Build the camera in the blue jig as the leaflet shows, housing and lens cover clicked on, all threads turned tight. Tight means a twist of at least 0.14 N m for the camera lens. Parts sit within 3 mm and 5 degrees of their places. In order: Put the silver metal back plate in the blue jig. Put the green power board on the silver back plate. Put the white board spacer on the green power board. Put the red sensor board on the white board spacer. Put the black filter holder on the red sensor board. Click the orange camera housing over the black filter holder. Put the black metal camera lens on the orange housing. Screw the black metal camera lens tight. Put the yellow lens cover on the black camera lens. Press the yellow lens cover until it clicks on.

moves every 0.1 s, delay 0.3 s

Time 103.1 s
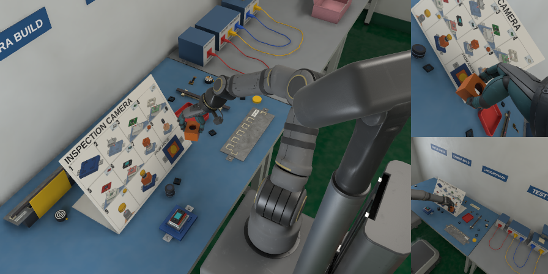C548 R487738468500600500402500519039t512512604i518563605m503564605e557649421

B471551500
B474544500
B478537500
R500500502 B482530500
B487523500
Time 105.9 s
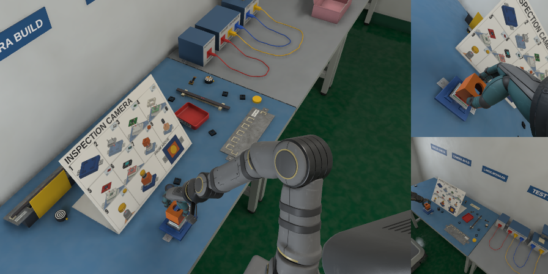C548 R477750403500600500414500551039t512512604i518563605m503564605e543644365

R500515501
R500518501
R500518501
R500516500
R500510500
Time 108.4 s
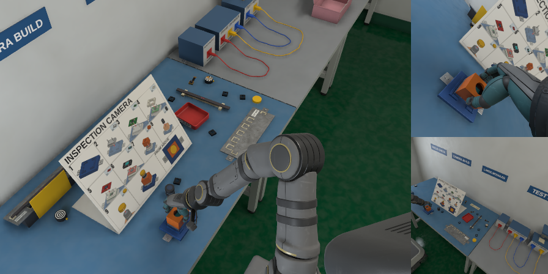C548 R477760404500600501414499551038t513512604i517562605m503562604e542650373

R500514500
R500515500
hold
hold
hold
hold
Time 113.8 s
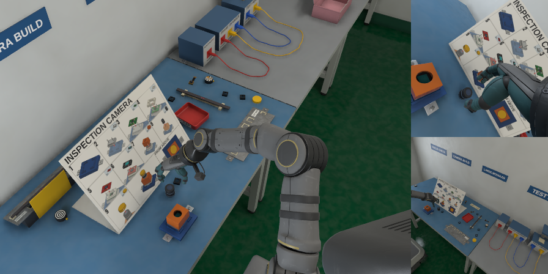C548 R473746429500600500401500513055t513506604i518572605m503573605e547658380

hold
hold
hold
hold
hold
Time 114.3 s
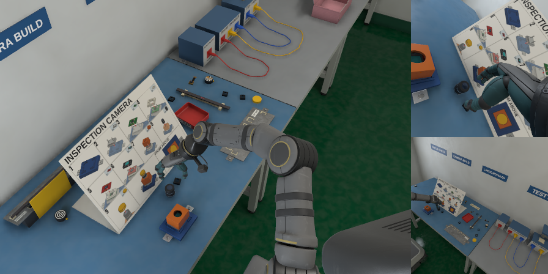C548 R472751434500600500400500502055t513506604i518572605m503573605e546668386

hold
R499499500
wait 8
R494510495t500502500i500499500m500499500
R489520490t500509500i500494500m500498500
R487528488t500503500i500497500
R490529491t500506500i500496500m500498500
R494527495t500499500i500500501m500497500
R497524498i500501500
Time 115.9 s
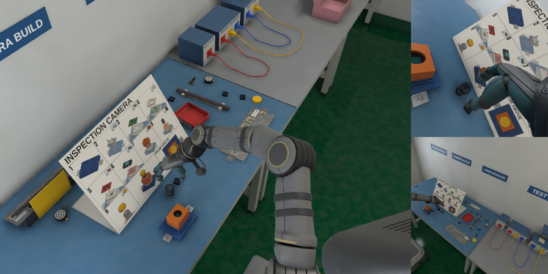C548 R470754433500600500400500502048t513510604i518569605m503572605e545669387

R499517499i500501500
hold
hold
R500501500
hold
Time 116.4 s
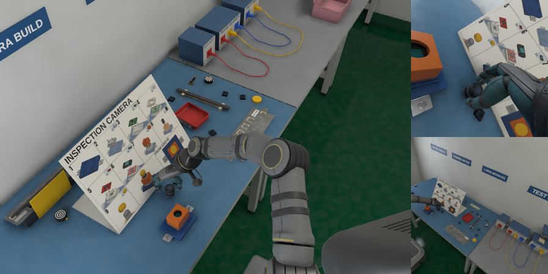C548 R468764431500600500400500502046t513510604i518569605m503569605e543674389

hold
Rt500505500i500495500m500496500
hold
Rt500505500i500495500m500496500
Rt500504500i500495500m500496500
Rt500504500i500495500m500496500
Ri500495500m500496500
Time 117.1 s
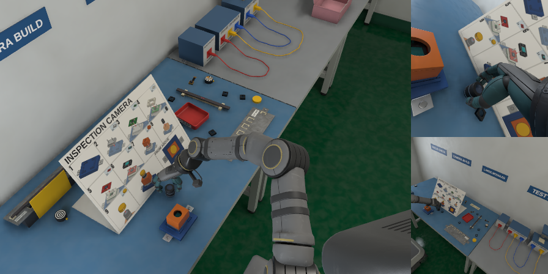C548 R468764431500600500400500502040t513513604i518566605m503566605e543674389

Rt500504500i500495500m500496500
Ri500495500m500496500
Rt500499500i500499500m500496500
Rm500496500
Rm500496500
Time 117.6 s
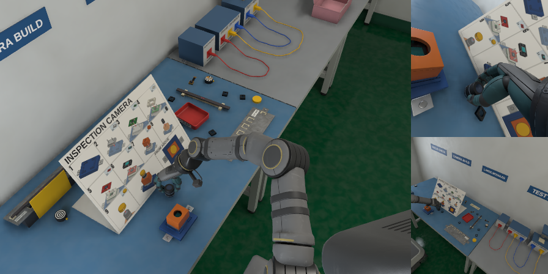C548 R468764431500600500400500502029t513518604i518559606m503560605e543674389

Rm500498500
Rt500509499i500494499
Rt501516497i500490497m500498499
Rt500513498i500492498
Rt501514497i499491497m500496498
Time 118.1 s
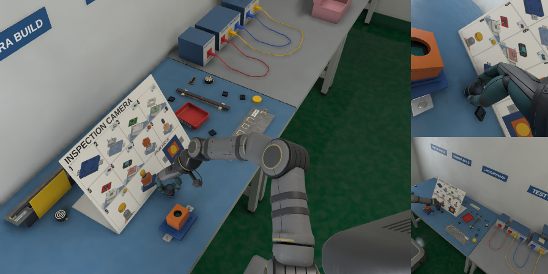C548 R468764431500600500400500502028t513516604i518558606m503556605e543674389

hold
Rt501516496i499489497m500495498
hold
hold
R500491500
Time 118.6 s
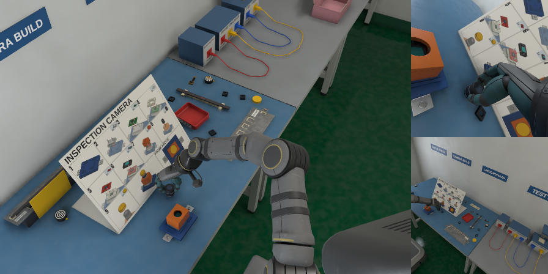C548 R468764431500600500400500502025t513519604i518556605m503556605e543674389

R500481499500498500500
R501467495500488500500
R503459489500477500500
R507459477500466500500t501517496i500488497m501495499
R511465465500460500500t501519495i500487496m501494498
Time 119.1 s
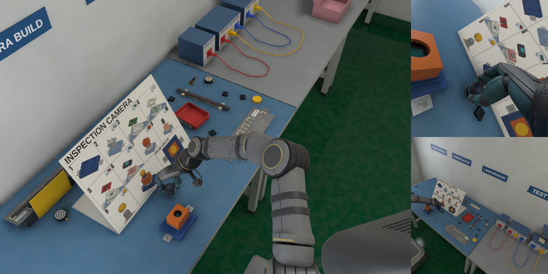C548 R468763431500600500400500501024t513519604i517556605m503556605e543673389

R515471456500457500500t502521494i499486496m501493498
R516475451500456500500t502522493i499485495
R516479448500455499500
R515486449499456499500
R512498459499461499500
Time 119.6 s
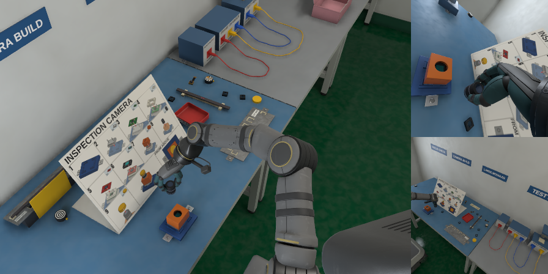C548 R471749422500600500407500463024t512519604i518556605m504556605e546668387

R508510472499469500500
R504512485499480500500
hold
R500504498
R500501499500498500500t502518495i499487496
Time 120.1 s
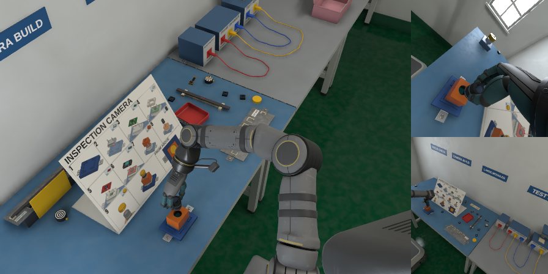C548 R477745405500600501439500421024t512519604i518556605m504556605e547666385

Rt502515497i499489497m500495498
hold
hold
Rt502516496
hold
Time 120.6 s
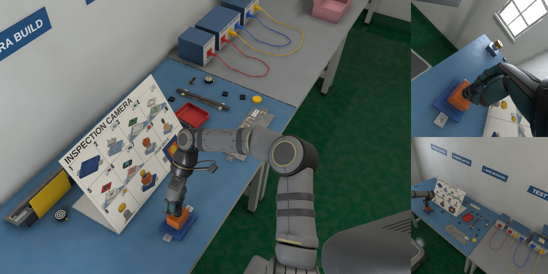C548 R477747403500600500447500415024t513519604i518556605m504556605e546668386

hold
R500503500
R500505501
R500508501
R500508501
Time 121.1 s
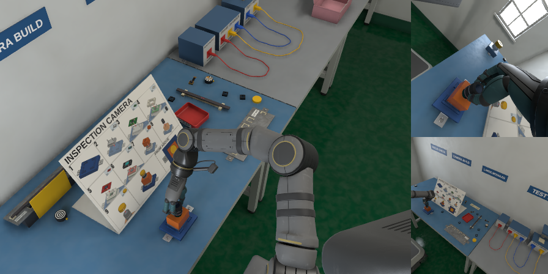C548 R477747403500600500447500415024t513519605i518556606m503555605e546668386

R500506500
hold
hold
Rt501517495
Rt502519495i499487496m500494498
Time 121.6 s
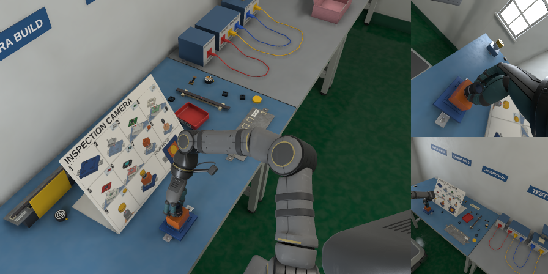C548 R477750404500600500447500415024t513519605i518556606m503555605e546669387

Rt502521494i499486495
Rt502522494i499485495m500493498
hold
Rt502522493
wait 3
R499501500500502500500
R499501500500511500500
R499501500500524500500
R499501500500542500500
R499501500500558500500
R499501500500568500500
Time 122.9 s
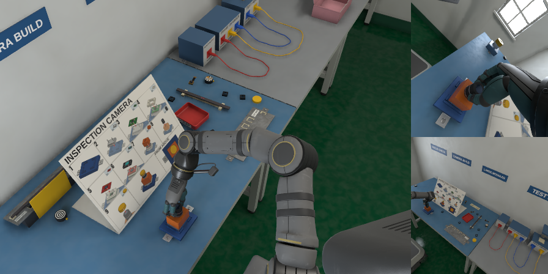C548 R477750403500600500443500418024t513519604i517555605m503555605e546669387

R499501500500574500500
R499501500500576500500
R499501501500576500500
R499502501500574500500
R500502501500572500500
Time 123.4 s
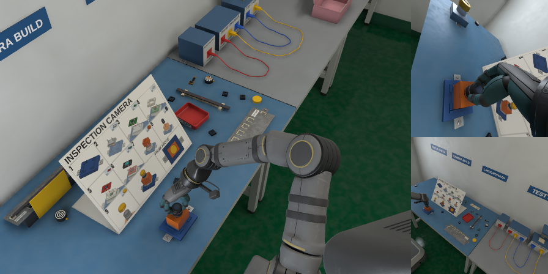C548 R476750403500600500402500480024t513518604i517555605m503555605e553658379

R500501501501569501500e435470453
R500500502501567501500
R500499502502567501500e448491467
R500499502501570500500
R501500501501573500500
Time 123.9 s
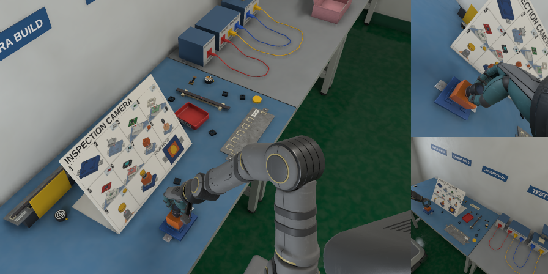C548 R476750404500600499426501567024t510519604i517555605m503555605e539642363

R502501499499575499500
R502501498499576499500
R501501498499576499500
R501501498499576499500
R501501498499576500500
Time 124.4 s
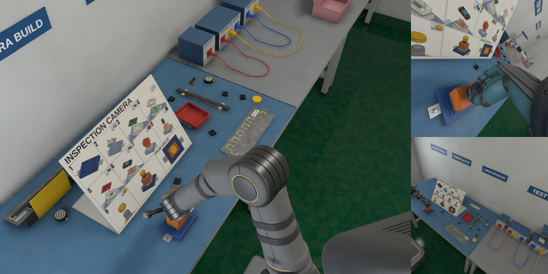C548 R476750405499600501509499600024t512518604i517555605m503555605e522641355

R500501498499576500500
R500501498499576500500
R499501498499576500500
R499501498500575500500e495536530
R499501499500570500500e506535534
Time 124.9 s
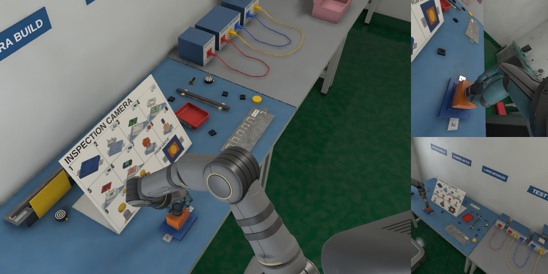C548 R477750405500600501588500547024t512519604i517555605m503555605e511652363

R499500499500560500500e515530533
R499500500499545501500
R499500500499528501500
hold
Rt503516496i500490497m501495498
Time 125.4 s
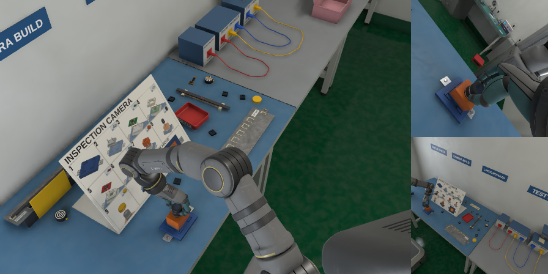C548 R478750404501600501591500459024t512519604i517555605m503555605e509664374

Rt503518496i500489497m501494498
Rt503520495i500487496m501493497
Rt503522494i499485495
Rt502512497i499492497m500496498
Rt500501500i500499500m500499500
Rt500499500i500501500m500501500
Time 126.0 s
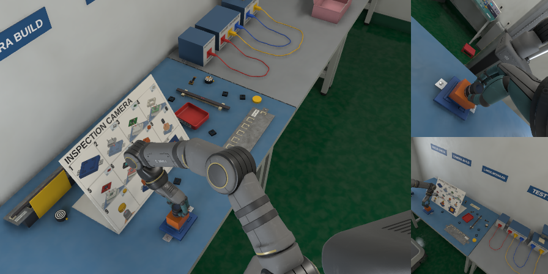C548 R477750404500600500583500444024t513519604i518556606m503555605e512667378

Rt500498500i500501500m500501500
Rt500498500i500502500m500502500
Rt500497500i500502500m500502500
Rt500493500i500509500m500510500
Rt500495500i500509500
R500500500t500497500i500506500m500506500
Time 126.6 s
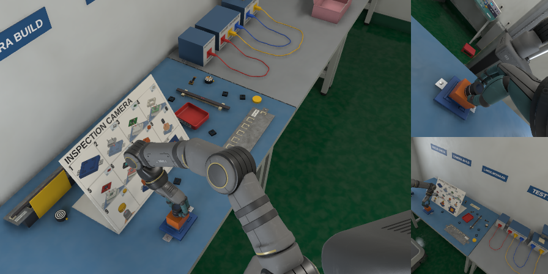C548 R477750404500600500583500444029t513517604i518559606m503558605e512667378

hold
R500500500500495500500
R500500500500485500500t500501500i500499500
R500500501500470500500
R499501501500452500500
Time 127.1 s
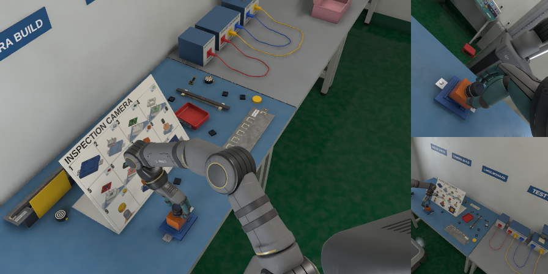C548 R477750404500600500583500444043t513511604i518567606m503567605e512668378

R499501501500438500500
R499501501500429500500
R499501500501426499500
R499500500501425499500e517467482
R499500500501425499500
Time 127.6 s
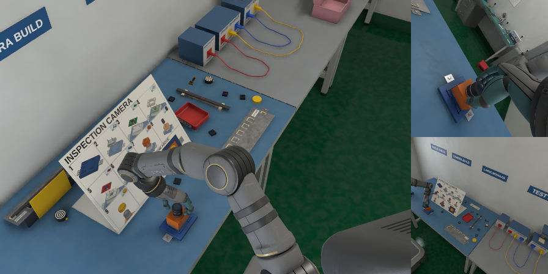C548 R477751404500600500600500490042t513512604i518566606m503567605e511664375

R499501500500425500500
R499501499500424500500
R499501498500424499500
R499501498500424499500
R499501498500425499500
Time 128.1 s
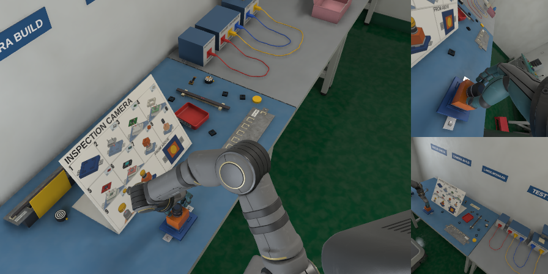C548 R477751405500600501563500577042t513512604i518566606m503567605e517652368

R499502498500425499500e532485489
R500502497499425499500
R501503496499425499500
R502503496498425499500
R503502497499425499500
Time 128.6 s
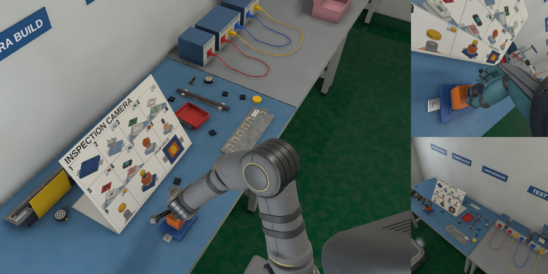C548 R476751405500600501470498595042t513512604i518566606m503567605e528642360

R503501500499425500500e557536542
R503499503500425501500
R502499504500425502500
R502500504500425502500
R502501503500425501500
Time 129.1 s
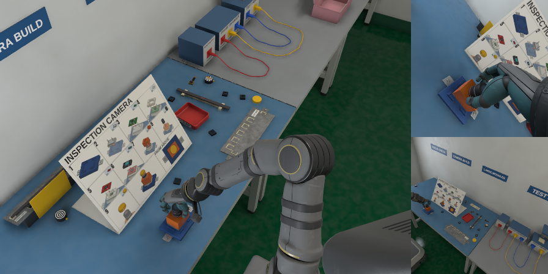C548 R476753403502600500404502526042t513512604i518566606m503567605e546647370

R502502502500430500500
R502502501499441499500
R502501500499456499500
R501500500499474499500
hold
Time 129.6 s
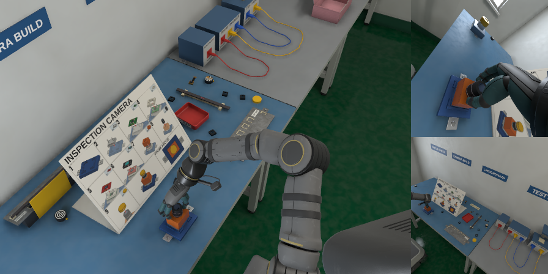C548 R476753404499600501424500435042t513512604i518566606m503567605e550664384

R500500500500495500500
hold
hold
hold
Rt500505500i500494500m500495500
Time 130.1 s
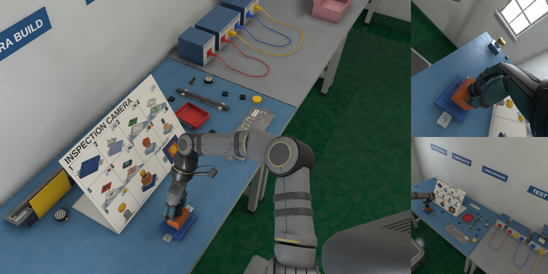C548 R477753404500600500447500415042t513512604i518566606m503567605e545670387

hold
Rt500505500i500494500m500495500
Rt500504500i500493500m500495500
Rt500504500i500493500m500495500
Rt500499500i500493500m500495500
Ri500498499m500495500
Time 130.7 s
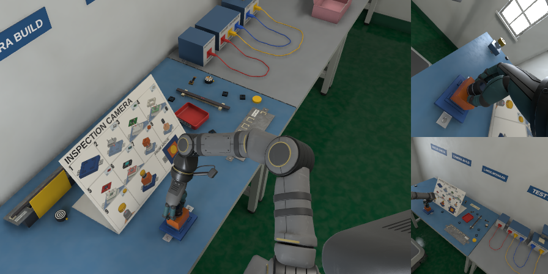C548 R477753404500600500447500415032t513516604i518561606m503562605e545670387

Rm500495500
Rm500494500
Rt500505499i500495499m500499499
Rt501514497i499490497m500497498
Rt501518496i499488497m501496497
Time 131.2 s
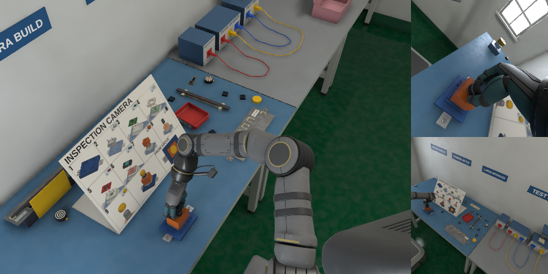C548 R477753404500600500447500415028t513516605i518556606m503555606e545670387

R500500500500505500500
R500499500500516500500t501515497
R499499500500531500500
R499499500500548500500
R499500500500562500500
R499500501500570500500
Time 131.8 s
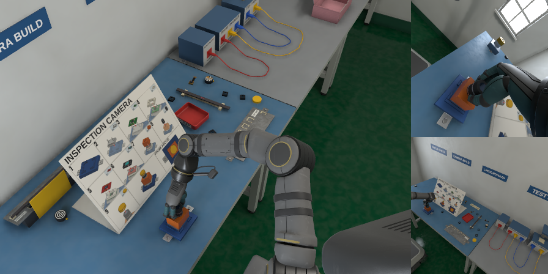C548 R477753404500600500444500417024t512518604i518555605m504555605e545669387

R499500501500574500500
R500500501500575501500t503518495i500488496m500494498
R500500501500576501500t503521495i500487496
R501501501500576500500t504523494i499486495m500493498
R501501502501576500500e441466459
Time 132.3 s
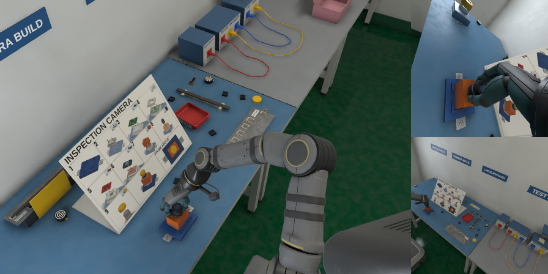C548 R476753404501600500402501478025t512517604i518554605m504554605e552657379

R500500502501576500500t506522494
R500499503502576500500e444487470
R500499502501576500500
R501500501501575499500
R502501499500575499500
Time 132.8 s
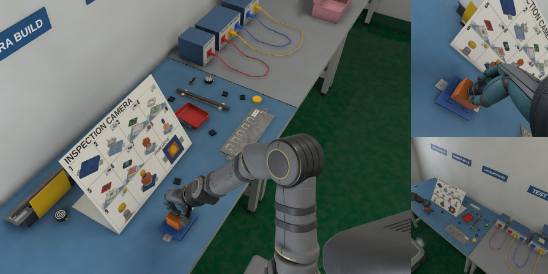C548 R476753404500600499428501570024t510518604i517554605m503554605e537643365

R501501498499575499500
R500501497499576499500
R500501497499576500500e470533524
R499501497499575500500
R499501498499575500500
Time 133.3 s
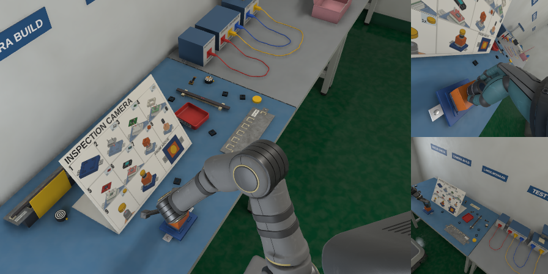C548 R477753405499600501519499598024t513517604i517554605m503553605e522645362

R498501498499575500500
R498501498499575500500
R498501499500575500500
R498501499500570500500
R498501500500560500500e507527522
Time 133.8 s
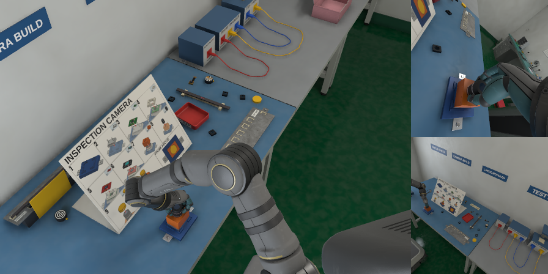C548 R478753404500600500593500538024t513518604i517554605m503554605e512657371

R498501500500544500500
R498501501500527501500
hold
hold
R499501501
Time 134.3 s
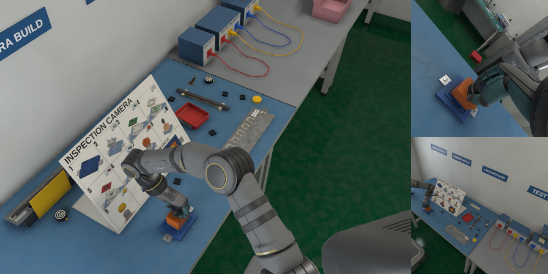C548 R478753404501600500589500454024t514518604i517555605m503554605e511668378

hold
hold
Rt501512498i500491498m500496499
Rt500501500i500499500m500499500
Rt500499500i500501500m500501500
Rt500499500i500501500m500501500
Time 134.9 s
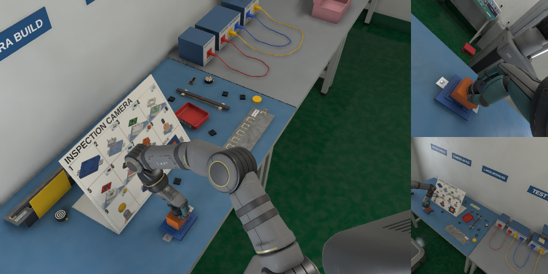C548 R478753404500600500582500443024t514518604i517555605m503554605e512670380

Rt500498500i500502500m500502500
Rt500497500m500502500
Rt500493500i499509499m500511499
Rt500495500i499511499m500512499
Rt499498500i500508499m500508499
Ri500502500m500502500
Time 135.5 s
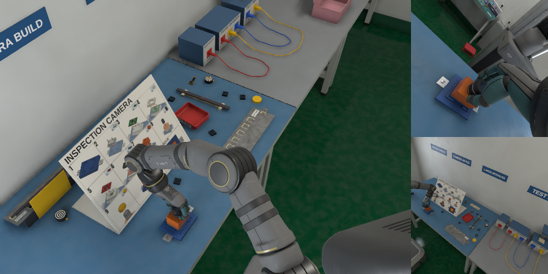C548 R477753404500600501583500444030t513515605i518559606m503557606e512670380

R500500500499495500500
R500500500499485500500t500501500i500499500
R500500500500469500500
R500499501500452500500
R500499501500438499500e501479487
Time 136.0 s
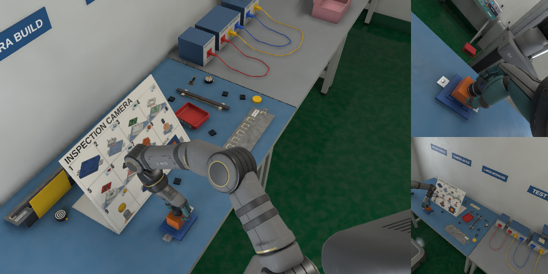C548 R477754404500600500583500444043t513511605i517567605m503567605e512670380

R499499501500430499500
R499499501501426499500
R498498501500425500500
R498498500500425500500
R499499500500425500500
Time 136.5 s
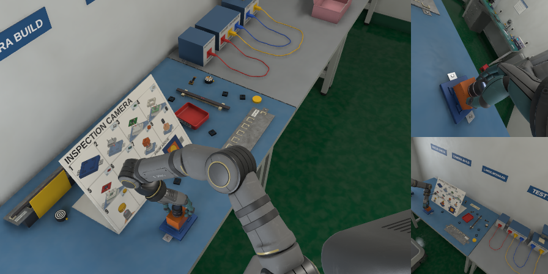C548 R477754404500600500600500500042t513512605i517567605m503567605e512664376

R499499500500425499500
R499499499500424499500
R499499498500424499500e533473480
R499500498500425500500
R499500497500425500500
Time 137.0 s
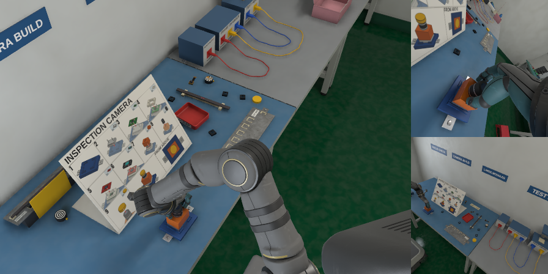C548 R477753405499600500555500583042t513512605i517567605m503567605e519651369

R500500497499425500500e538491498
R501501496499424499500
R502501496499425499500
R503500498499425499500
R503499500500425500500
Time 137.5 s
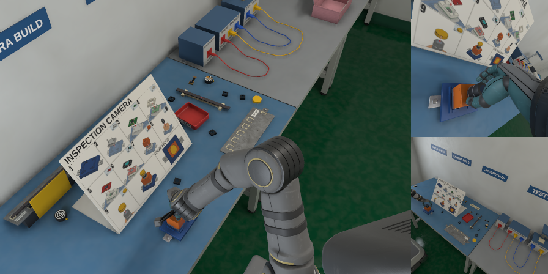C548 R476753405499600501461499592042t513512605i517567605m503567605e531643363

R503498502500425501500e538537535
R502498503500425501500
R501499503500425501500
R501499502500425501500
R502500501499430500500
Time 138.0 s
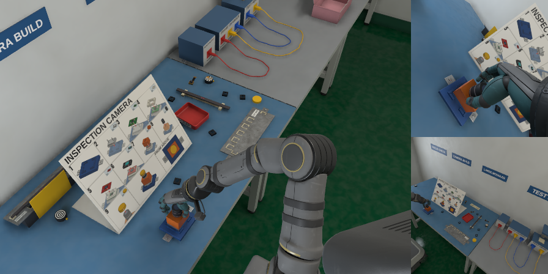C548 R476753403501600500401501517042t513512605i517567605m503567605e549651373

R503500501499440500500
R502500500499456499500
R501500500499473499500
hold
hold
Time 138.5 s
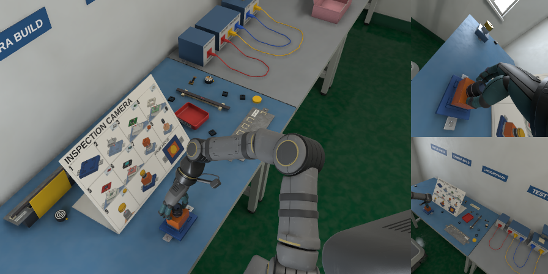C548 R476753404500600501429500430042t513512605i517567605m503567605e547665385

R500500500500499500500
hold
hold
Rt500505500i500495500m500495500
hold
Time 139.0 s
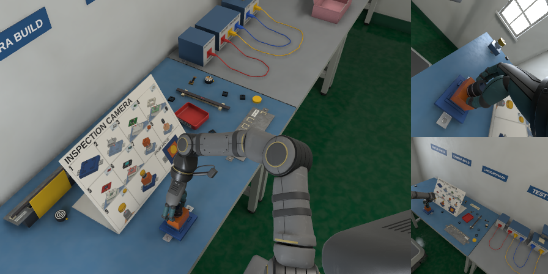C548 R477753404500600500447500415042t513512605i517567605m503567605e543669387

Rt500505500i500495500m500495500
Rt500504500i500496500m500495500
Rt500501500i500496500m500495500
Rt500499500i500496500m500495500
Ri500496500m500495500
Ri500496500m500495500
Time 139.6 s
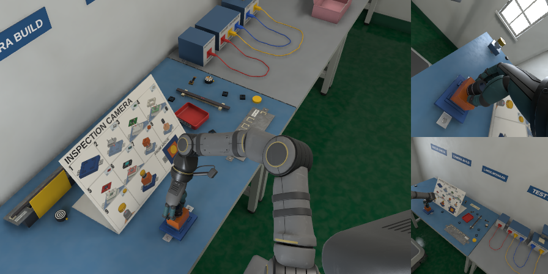C548 R477753404500600500447500415032t513516605i517561605m503561605e543669387

Ri500496500m500495500
Rt500505499i500499499m500499499
Rt501514497i500494498m500498498
Rt501522495i500489497m501495498
R500499500500505500500t502522494i500487496m501493497
R499499500500515500500t501515496i500491497m501495498
